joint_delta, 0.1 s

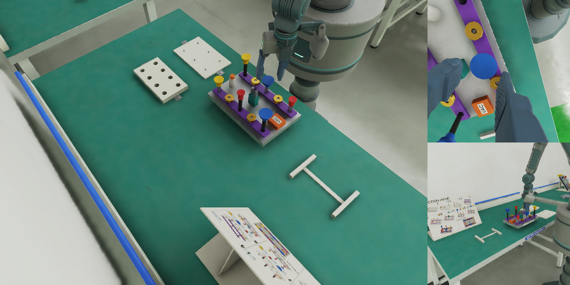R joints -18 24 137 1 18 -36, 377 114 968, 0 1 -100, -80 60 0, 49. Torso joints 281. Base. Camera 941 549 1652, -31 -45 -84, -79 61 -3

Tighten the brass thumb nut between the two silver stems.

R483504494514505414490
